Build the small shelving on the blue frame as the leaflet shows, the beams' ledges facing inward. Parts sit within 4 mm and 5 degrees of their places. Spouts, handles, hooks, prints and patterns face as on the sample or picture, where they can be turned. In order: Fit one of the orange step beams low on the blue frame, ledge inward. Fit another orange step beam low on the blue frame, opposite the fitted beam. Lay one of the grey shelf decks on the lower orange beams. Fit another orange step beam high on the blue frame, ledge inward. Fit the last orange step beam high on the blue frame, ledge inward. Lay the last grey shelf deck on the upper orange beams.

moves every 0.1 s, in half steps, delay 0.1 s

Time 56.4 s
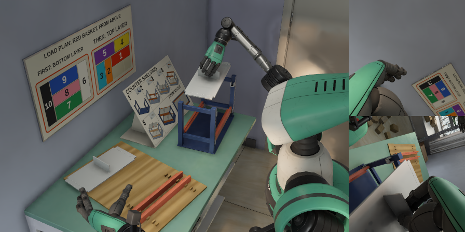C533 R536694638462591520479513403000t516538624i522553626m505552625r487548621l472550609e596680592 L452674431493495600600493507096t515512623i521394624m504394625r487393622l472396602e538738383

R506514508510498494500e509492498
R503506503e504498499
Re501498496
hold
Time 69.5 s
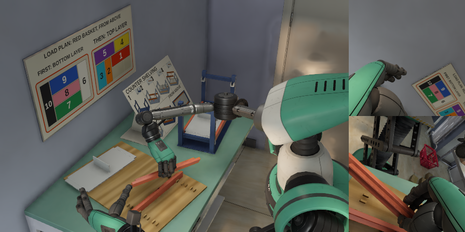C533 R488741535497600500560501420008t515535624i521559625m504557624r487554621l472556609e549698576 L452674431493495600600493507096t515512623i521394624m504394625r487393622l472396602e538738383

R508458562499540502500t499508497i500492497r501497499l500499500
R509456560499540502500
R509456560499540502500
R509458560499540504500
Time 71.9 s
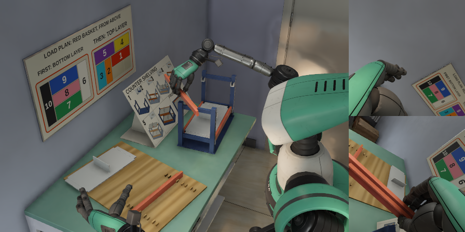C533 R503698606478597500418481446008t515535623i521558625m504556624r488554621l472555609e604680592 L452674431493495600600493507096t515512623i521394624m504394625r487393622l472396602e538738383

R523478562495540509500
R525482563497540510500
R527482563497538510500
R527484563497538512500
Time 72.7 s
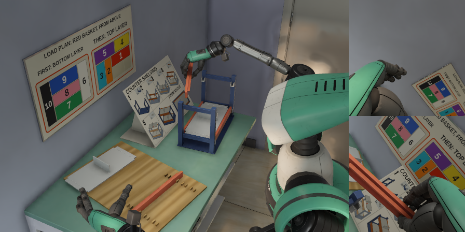C533 R514691634465593510406465499008t515534623i521558625m504556624r488554621l472555609e619677587 L452674431493495600600493507096t515512623i521394624m504394625r487393622l472396602e538738383

R527530567494532513500
R525550561495528509500
R516554542497518505500
R507544520
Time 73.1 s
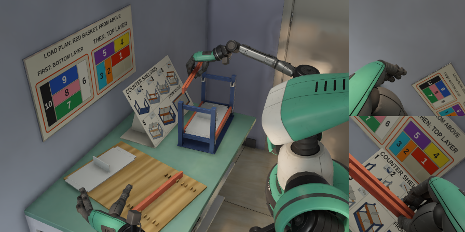C533 R518698645461591514410459517008t515534623i521558625m504556624r488554621l472555609e623677586 L452674431493495600600493507096t515512623i521394624m504394625r487393622l472396602e538738383

R501524504499502502500
hold
hold
hold
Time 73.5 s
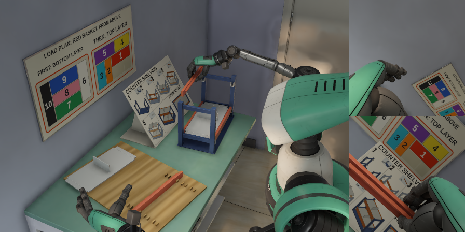C533 R519703647460591514411458519008t515534623i521558625m504556624r488554621l472555609e624678585 L452674431493495600600493507096t515512623i521394624m504394625r487393622l472396602e538738383

hold
R501506498496502499500t500509498m501497499r500496498
R499514498492504500500
R501518498494504500500
R500516500
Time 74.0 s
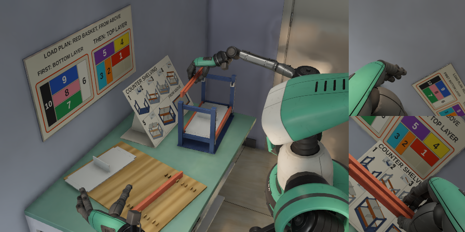C533 R519705647461591511411459522008t516534624i521558625m505556624r487553621l472555609e623678585 L452674431493495600600493507096t515512623i521394624m504394625r487393622l472396602e538738383

R503516503
R503516505
R503514505
R500516500502500499500
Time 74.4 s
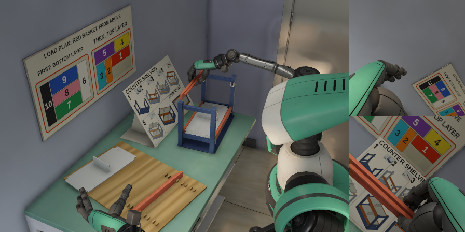C533 R519708647461591512411459522008t516534624i521558625m505556624r487553621l472555609e624679585 L452674431493495600600493507096t515512623i521394624m504394625r487393622l472396602e538738383

R499518498507500498500
R499522496507500498500
R499522496505500497500
R501520498
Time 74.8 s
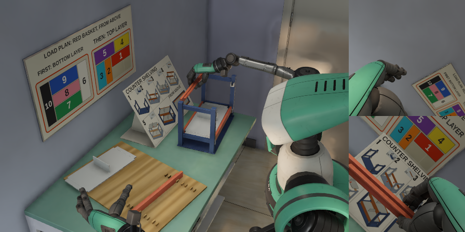C533 R519712647462591515411460521008t516534624i521558625m505556624r487553621l472555609e624679585 L452674431493495600600493507096t515512623i521394624m504394625r487393622l472396602e538738383

R502516499
R504512499
R500508500
R496506501
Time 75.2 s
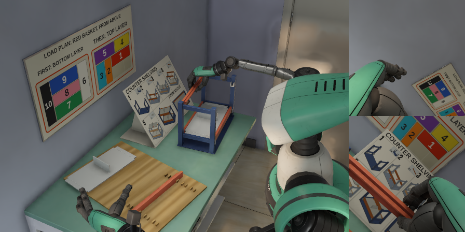C533 R519716647463592515411460520008t516534624i521558625m505556624r487553621l472555609e624679585 L452674431493495600600493507096t515512623i521394624m504394625r487393622l472396602e538738383

R496506501
R500506500
R502504499
hold
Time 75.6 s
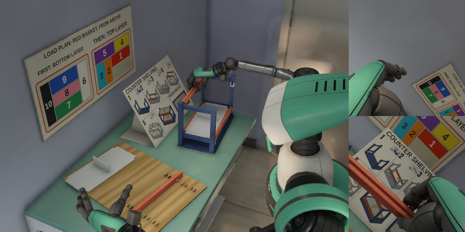C533 R519717647463592515410460520008t516534624i521558625m505556624r487553621l472555609e624680585 L452674431493495600600493507096t515512623i521394624m504394625r487393622l472396602e538738383

hold
hold
R500500500498500499500
R498502501497500497500t499507498i499496499r501498499
R498504501t500502500i500499500m500499500r500499500
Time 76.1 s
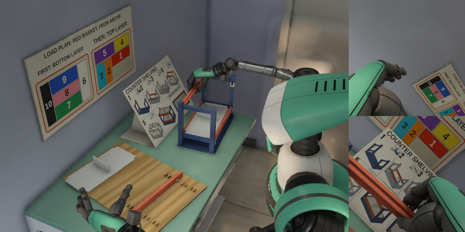C533 R519718647463592515410461521008t516534624i521558625m505556624r487553621l472555609e624680585 L452674431493495600600493507096t515512623i521394624m504394625r487393622l472396602e538738383

Rt500499500i500501500m500501500r500501500l500501500
R501502498t500499500m500502500r500501500l500502500
R502500499t500499500i500502500m500502500r500502500l500503500
R502500499t500498500i500503500m500503500r500503500l500503500
Rt500495500i500506500m500508500r500508500l500507500
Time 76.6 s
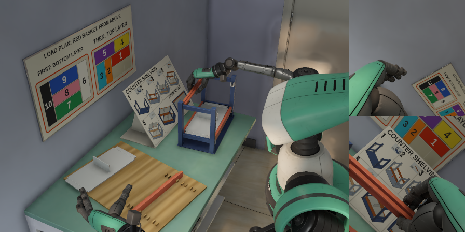C533 R519718647464592514410462521011t516532624i521559625m505557624r488555621l472557609e623680586 L452674431493495600600493507096t515512623i521394624m504394625r487393622l472396602e538738383

Rt500493500i500508500m500510500r500509500l500512500
Rm500508501r500510500
Rr500508501l501508500
Ri500502500
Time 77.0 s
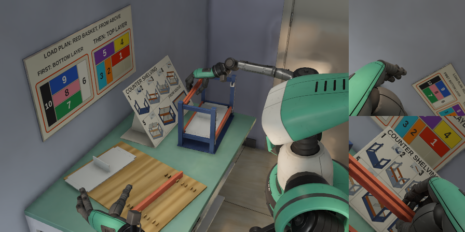C533 R519718647464592514410462521026t515526624i521567625m505567625r488565621l472568609e623680586 L452674431493495600600493507096t515512623i521394624m504394625r487393622l472396602e538738383

R502492499m500501500
R507482498
R508462494
R503442490r500499500
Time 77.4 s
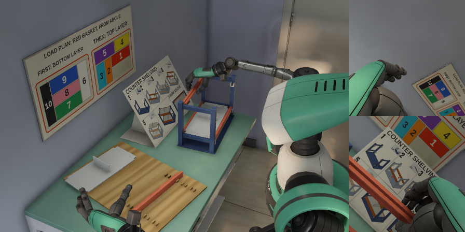C533 R520716647464592514410462521029t515525624i521569625m504569625r488570622l473572609e624679585 L452674431493495600600493507096t515512623i521394624m504394625r487393622l472396602e538738383

R490430475501500498500t500501500r500498500l500497500
R475432448501502496500t500506499i500498500m500499500
R464446420502502492500t500502500m500498500l500498500
R459464404500504492500t500502500i500499500m500499500
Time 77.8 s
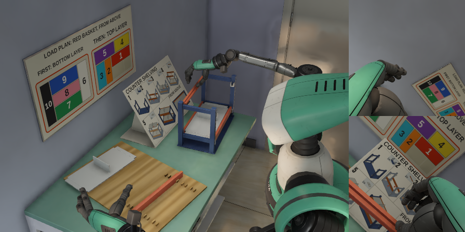C533 R518705641465593514410463521028t515526624i521569625m504569625r488568622l473570609e625675584 L452674431493495600600493507096t515512623i521394624m504394625r487393622l472396602e538738383

R460482396500502492500t500506499i500497499m500498499
R459496392498502493500t500501500i500499500m499500500
R459506390498502491500t500504499i500497500m500498500e487476501
R461516392496504491500t500496501i500501501m500500501
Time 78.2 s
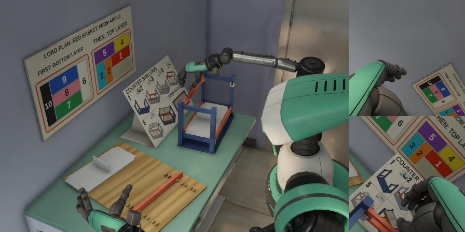C533 R509700621470594515408468522020t515531623i521566625m504567625r488568622l473569609e625667583 L452674430493495600600493507096t515512623i521394624m504394625r487393622l472396602e538738383

R463522393496504493500
R464530395494506492500
R464534395494506492500
R463540397494508492500
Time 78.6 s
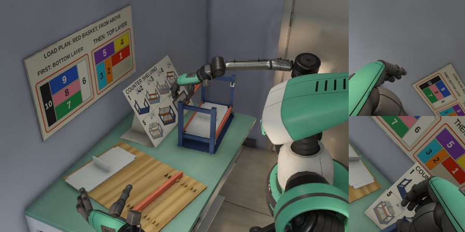C533 R500705596477597512407475526024t515527624i521567626m504567626r488568622l473569609e617665585 L452674430493495600600493507096t515512623i521394624m504394625r487393622l472396602e539738383

R465544398493510494500
R465546399493510494500
R467548400494510492500
R466550402492512492500
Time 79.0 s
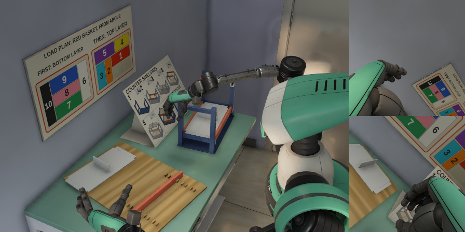C533 R494713578482598510407480531024t515527624i521567626m504567626r488568622l473569609e607671590 L452674431493495600600493507096t515512623i521394624m504394625r487393622l472396602e539738383

R466552402492512492500
R468554404494512492500
R468556402494512492500
R468558402494512490500
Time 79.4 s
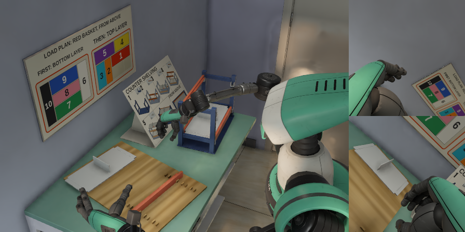C533 R487724558489599505409488540024t515527624i521567626m504567626r488568622l473569609e586690592 L452674431493495600600493507096t515512623i521394624m504394625r487393622l472396602e539738383

R468558404496512491500e396582454
R470558405496512493500
R473564414496510493500
R479568424496508493500
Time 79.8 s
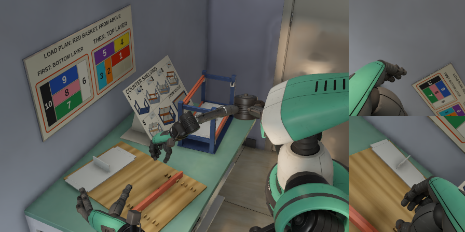C533 R481736539495600502413495548024t515527624i521567626m504567626r488568622l473569609e566708583 L452674431493495600600493507096t515512623i521394624m504394625r487393622l472396602e538738383

R485562446
R492552467499502498500
R497534487
hold
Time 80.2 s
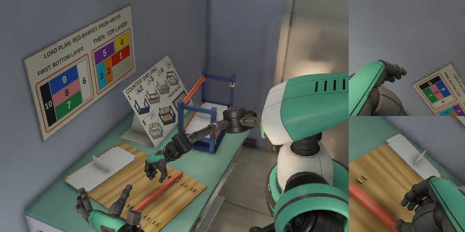C533 R478749527500600500415499552024t515527624i521567626m504567626r488568622l473569609e557716575 L452674430493495600600493507096t515512623i521394624m504394625r487393622l472396602e538738383

hold
hold
R500512500
R501528498
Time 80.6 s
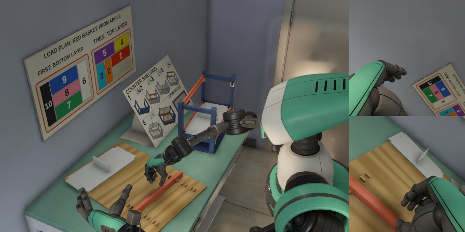C533 R478752526500600500415500552024t515527624i521567626m504567626r488568622l473569609e557717574 L452674430493495600600493507096t515512623i521394624m504394625r487393622l472396602e538738383

R501538498
R500540500
R500536500499502502500
R500534500
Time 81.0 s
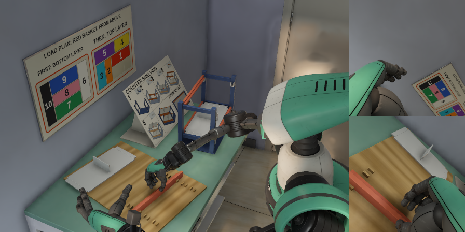C533 R477759526500600500415500552024t515527624i521567626m504567626r488568622l473569609e558719574 L452674431493495600600493507096t515512623i521394624m504394625r487393622l472396602e538738383

R500528500e504502501
R500524500t500503500i500497500m500497500r500496500l500497500
R502512501t500505500i500494500m500494500r500494500l500495500
R502504499r500494500l500495500
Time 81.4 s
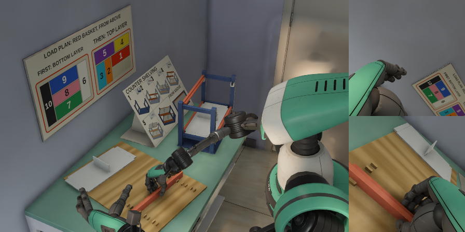C533 R478764526499600500415499553022t515529624i521565626m504565626r488566622l473568609e559720574 L452674431493495600600493507096t515512623i521394624m504394625r487393622l472396602e538738383

R503498497t500504500i500494500m500494500r500494500l500495500
Rt499500500i500499500m500494500r500494500l500495500
R503500497m500494500r500494500l500495500
Rm500494499r500494499l500495500
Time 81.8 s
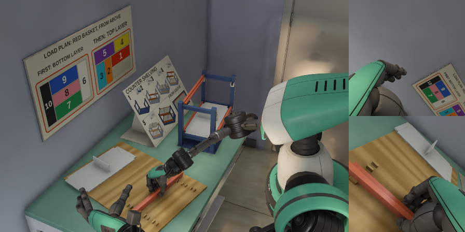C533 R478764526499600500415499553013t515531625i521561626m504557626r488558622l472561609e560721574 L452674431493495600600493507096t515512623i521394624m504394625r487393622l472396602e538738383

R502500499m500494500r500499499l500495500
Rt501505499i499496499m500499499r500498499l500495500
Rt501510497i499493498m500499498r500498499
Rt501514496i499492497m500498497
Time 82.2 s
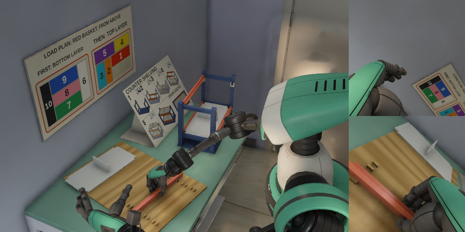C533 R478765526499600500415499552009t515533624i521559625m504555625r487556622l472554609e560721574 L452674431493495600600493507096t515512623i521394624m504394625r487393622l472396602e538738383

Rm500496498
Rt501511497r501498499l501499500
R500496500i500495499
R500488500
R500474500l500499499
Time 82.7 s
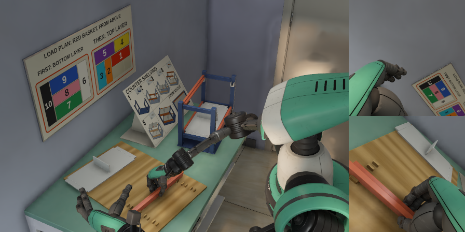C533 R478765526499600500415500552007t515534624i521559625m504554625r488555622l473554610e560721574 L452674431493495600600493507096t515512623i521394624m504394625r487393622l472396602e538738383

R500456500
R500446500
R500448500
R502458501t499507498i500497499m500498499r499500500l500501501
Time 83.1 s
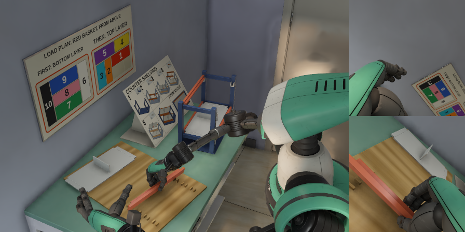C533 R478755526499600500415499552007t516534624i521558625m504554625r488555621l473553609e558719574 L452674430493495600600493507096t515512623i521394624m504394625r487393622l472396602e538738383

R500474500t499508497
Rt499510497i500496499r500499500
Rt500511496i500495498m500497499l500499500
hold
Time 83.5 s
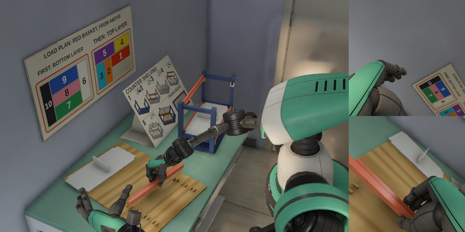C533 R478752526499600500415499553007t515534624i521558625m504555625r487555621l472554610e557718574 L452674431493495600600493507096t515512623i521394624m504394625r487393622l472396602e538738383

Rt500512496i500494498m501496499r500498499
hold
R502496501
R508486510502498501500
R513472522503496503500
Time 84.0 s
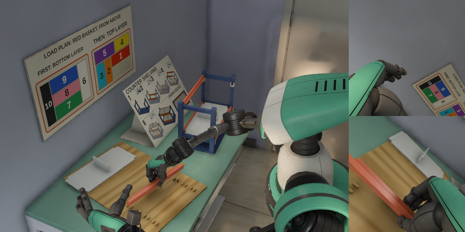C533 R478752526499600500415499553007t515534624i521558625m505554625r487554621l472553609e557718574 L452674431493495600600493507096t515512623i521394624m504394625r487393622l472396602e538738383

R523452537505494503500
R530436550507494504500
R538424560510492503500t499512497i500495499m500497499r501498499e547444548
R541420565512490503500e555434548
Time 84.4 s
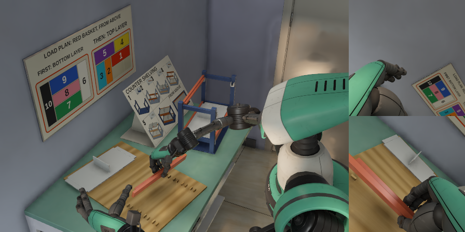C533 R483742534496600504413495549007t515534624i521558625m505554625r487554621l472553609e565710582 L452674431493495600600493507096t515512623i521394624m504394625r487393622l472396602e538738383

R542420567510490503500
R542422567508492502500
R543422570508492500500
R543424570506492500500
